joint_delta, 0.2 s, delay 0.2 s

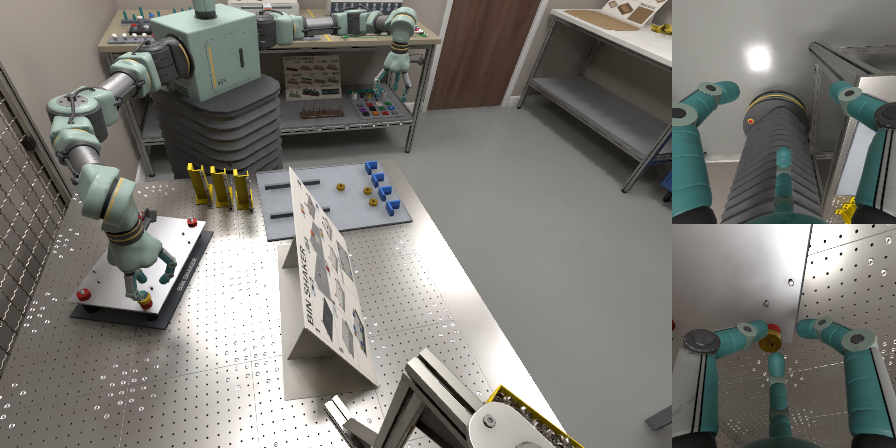R joints 98 63 -103 50 -116 106 128, 499 -622 110, 0 1 -100, 100 8 0, 34, tips 0 -26 146, 22 10 145, -25 5 145. L joints 90 63 -75 92 -138 132 -32, 488 423 178, 0 1 -100, 97 -23 0, 94, tips 0 55 146, 47 -27 147, -47 -27 147. Torso joints 314. Base. Camera 1067 -810 767, -39 61 -69, 81 58 6

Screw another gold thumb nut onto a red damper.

R512507502761488485403503t500499501i502504501m501508502 L500500500499500500500499i501500500m500500499
